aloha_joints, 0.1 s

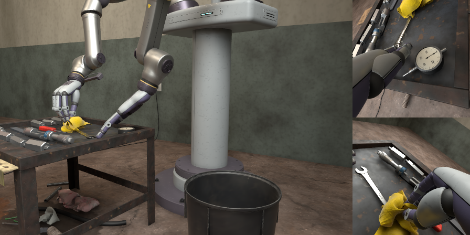R joints 23 95 78 -39 -33 -12, 559 -219 49, 9 16 -98, 90 41 14, 0, tips 18 46 136, 23 63 139, 5 60 139, -12 51 133. L joints -3 104 75 6 -19 -49, 456 48 9, -13 12 -98, -73 66 17, 34, tips 61 -114 82, 34 -159 105, 6 -170 111, -22 -160 106. Camera 1004 777 211, -70 -70 -15, -70 71 0
[-0.050, 1.815, 1.310, 0.108, -0.327, -0.856, 0.32, 0.061, -0.114, 0.082, 0.034, -0.159, 0.105, 0.006, -0.170, 0.111, -0.022, -0.160, 0.106, 0.406, 1.653, 1.363, -0.681, -0.569, -0.218, 0.00, 0.018, 0.046, 0.136, 0.023, 0.063, 0.139, 0.005, 0.060, 0.139, -0.012, 0.051, 0.133]

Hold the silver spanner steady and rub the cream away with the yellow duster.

[-0.088, 1.789, 1.331, 0.159, -0.321, -0.870, 0.32, 0.062, -0.114, 0.082, 0.034, -0.160, 0.104, 0.005, -0.170, 0.111, -0.023, -0.160, 0.106, 0.406, 1.655, 1.361, -0.682, -0.568, -0.217, 0.01, 0.018, 0.059, 0.131, 0.023, 0.049, 0.134, 0.005, 0.053, 0.135, -0.012, 0.051, 0.132]
